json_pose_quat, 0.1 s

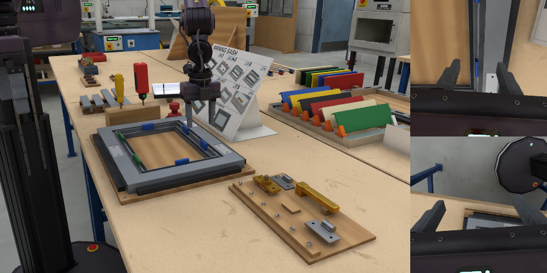R 376 -245 267, 0 0 -100, -96 26 0, 110. L 473 238 100, 0 0 -100, 57 82 0, 58. Base. Camera 1044 -576 452, -52 77 -37, 83 56 0
{"right": {"position": [0.376, -0.245, 0.267], "rotation": [0.000, -0.607, 0.795, 0.001], "gripper": 0.110}, "left": {"position": [0.473, 0.238, 0.100], "rotation": [0.001, 0.296, 0.955, 0.001], "gripper": 0.058}, "base": [0.000, 0.000, 0.000]}

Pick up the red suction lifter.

{"right": {"position": [0.377, -0.244, 0.267], "rotation": [0.000, -0.607, 0.795, 0.000]}, "left": {"position": [0.433, 0.275, 0.105], "rotation": [0.001, 0.329, 0.944, 0.001]}}
